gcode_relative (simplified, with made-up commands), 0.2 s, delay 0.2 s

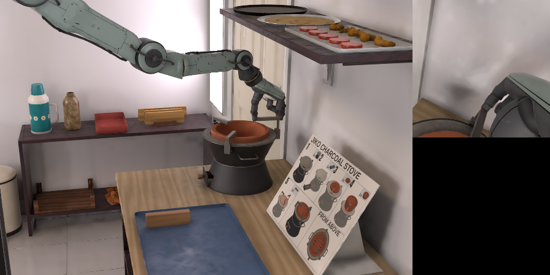R 876 170 250, 2 16 -99, 99 -15 0, 52, tips 21 8 149, 20 104 150, 8 54 76, -13 52 67. Base. Camera 57 -1643 860, 29 90 -33, 95 -30 0

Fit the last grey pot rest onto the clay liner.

G91 G1 X0.3 Y-0.1 Z-12.0 A0.0 B0.0 C0.0 S36.5
